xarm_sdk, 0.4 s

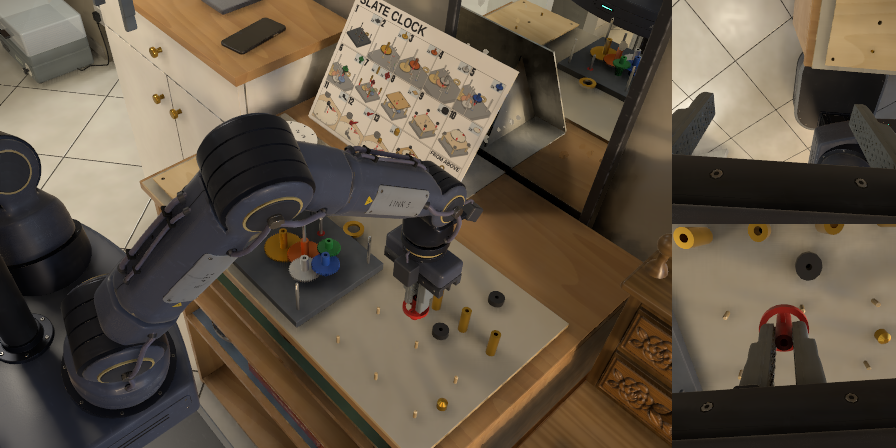R 463 -353 106, 1 -1 -100, 1 -100 1, 13. L 364 340 338, 0 0 -100, 0 -100 0, 110. Base. Camera -46 -748 914, 46 53 -71, 76 -65 1
right.set_servo_cartesian([462.8, -353.2, 105.6, 179.7, -0.3, 0.6])
right.set_gripper_position(102)
left.set_servo_cartesian([364.0, 339.8, 338.3, -180.0, 0.1, 0.0])
left.set_gripper_position(850)
base.move(0.0, 0.0, 0.0)

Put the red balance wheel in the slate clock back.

right.set_servo_cartesian([472.1, -255.0, 116.9, 179.9, -0.3, 0.6])
right.set_gripper_position(1)
left.set_servo_cartesian([363.9, 339.7, 338.4, -180.0, 0.1, 0.0])
base.move(0.1, 0.2, 0.0)
